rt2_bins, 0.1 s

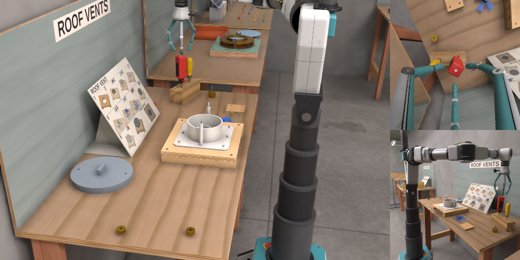R 586 -523 256, 0 1 -100, 71 70 0, 64, tips 0 -39 199, 33 19 199, -33 19 199. Base. Camera 61 1513 850, 20 -88 -43, -98 -22 0

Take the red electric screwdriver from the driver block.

0 129 129 114 127 128 128 161 128 128 128 128 128 128 128 128 128 128 128 128
